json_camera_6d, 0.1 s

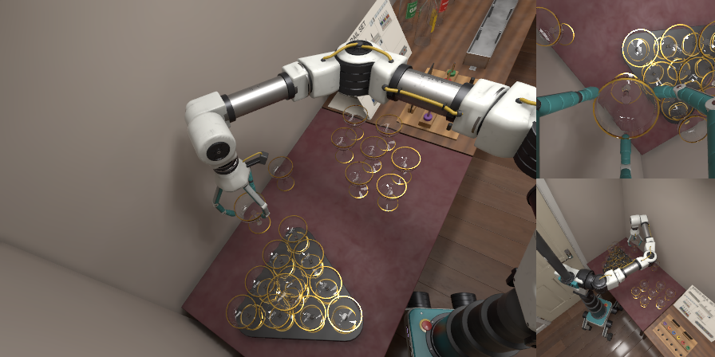R -49 73 888, 21 52 83, -16 86 -49, 81, tips 0 -46 199, 41 24 199, -41 24 200. Base. Camera 1069, -20 -51 -83
{"arm": {"position": [-0.049, 0.073, 0.888], "rotation": [0.965, 0.030, -0.260, -0.159, 0.856, -0.491], "gripper": 0.081, "thumb": [0.000, -0.046, 0.199], "index": [0.041, 0.024, 0.199], "middle": [-0.041, 0.024, 0.200]}, "base": [0.000, 0.000, 0.000]}

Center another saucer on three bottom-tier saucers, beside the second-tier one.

{"arm": {"position": [-0.065, 0.130, 0.855], "rotation": [0.966, 0.032, -0.256, -0.159, 0.855, -0.494], "gripper": 0.066, "thumb": [0.000, -0.031, 0.197], "index": [0.021, 0.012, 0.196], "middle": [-0.021, 0.012, 0.197]}, "base": [0.000, 0.000, 0.000]}
